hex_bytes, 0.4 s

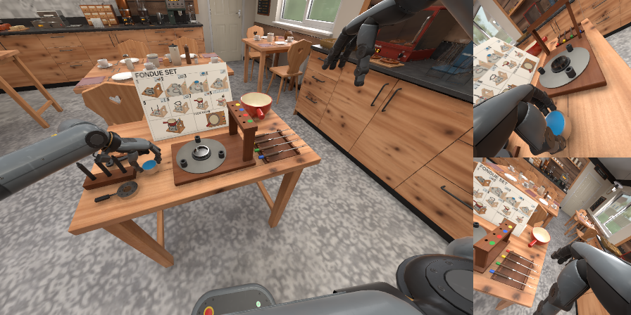R 260 126 420, 0 100 0, -13 0 99, 96, tips 17 -13 122, 29 106 123, 6 107 125, -18 107 121. L -334 448 407, 1 100 -1, -65 0 -76, 49, tips 17 -12 124, 26 -77 125, 6 -77 125, -13 -41 58. Base. Camera 1286, 0 71 70, 100 0 0

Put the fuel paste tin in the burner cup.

8008008008008008000008008008008008008008008008008008008009176095B97FF7FC984A5A8008008008008008008008008007FF7F37EE800800800
